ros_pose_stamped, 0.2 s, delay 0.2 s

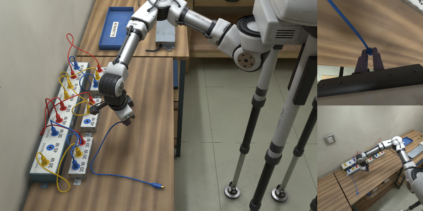R 675 121 916, -11 -26 -96, 58 -80 15, 13. Base. Camera 516 976 1804, 3 -73 -69, -100 -4 -1
pose: {position: {x: 0.6754, y: 0.1215, z: 0.9160}, orientation: {x: 0.945, y: 0.295, z: -0.091, w: 0.109}}
gripper: {position: 0.0135}
base: {forward: 0.0000, left: 0.0000, turn_left: 0.000}

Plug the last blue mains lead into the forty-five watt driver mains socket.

pose: {position: {x: 0.7196, y: 0.0790, z: 0.9334}, orientation: {x: 0.963, y: 0.230, z: 0.131, w: 0.041}}
gripper: {position: 0.0000}
